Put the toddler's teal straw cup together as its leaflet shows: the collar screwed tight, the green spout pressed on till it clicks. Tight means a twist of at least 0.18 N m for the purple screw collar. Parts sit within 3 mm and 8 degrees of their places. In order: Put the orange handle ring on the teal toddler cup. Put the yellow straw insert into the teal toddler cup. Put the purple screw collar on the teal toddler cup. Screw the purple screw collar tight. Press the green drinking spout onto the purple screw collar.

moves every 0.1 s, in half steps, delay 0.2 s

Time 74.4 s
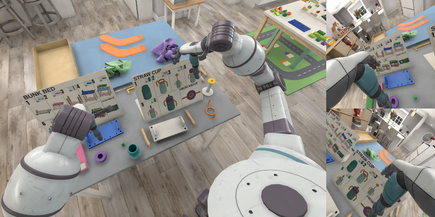C558 R528643399500600500431499572119t521486652i530630654m506630655e638658386 L424653324500600500569500428119t522514652i530370654m506370654e405643204

hold
R500496500 L500498500
R500490500e503486499 L500490500e502506508
R501480498e506474497 L500478500e505508512
R501470498e507464495 L501470498e506498510
R501464498e507458495 L501464498e506488510
R500456500e505454496 L500456500e507482511
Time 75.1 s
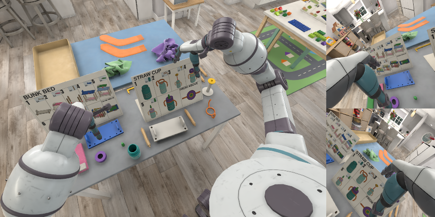C558 R528638399500600501431499572119t521486652i530630654m506630655e638653386 L424649324500600500569500428119t522514652i530370654m506370654e405643206

R500448500e502450497 L500448500e506476513
R500442500502500501500e499446497 L500444500e508470514
R500446500e501448498 L502446501e507468511
R500454500e502452497 L500454500501500503500e506468506
R500458500e502456497 L500458500e505468503
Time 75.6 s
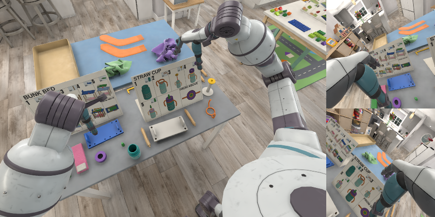C558 R528624399499600501431499572119t521486652i530630654m506630655e638639385 L424635324500600500569500428119t522514652i530370654m506370654e407636209

R500460500e504458498 L500460500500500500500e505468503
R500462500e502460497 L500460500e506470506
R500458500e502458497 L500458500e506470506
R500456500e503456495 L500458500e507466504
R501454498e505454496 L500456500e506462501
